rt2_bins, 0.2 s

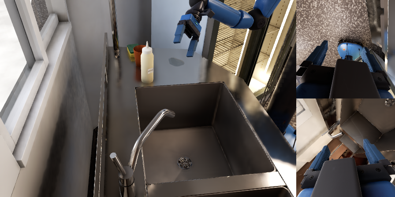R 533 -533 511, 83 7 -55, -53 40 -75, 94. L 683 215 540, 0 0 -100, 0 -100 0, 94. Camera 1369 -288 961, -69 -33 -64, -43 90 0

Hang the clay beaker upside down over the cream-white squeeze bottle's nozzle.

0 111 103 129 157 119 91 0 128 128 128 128 128 128 0
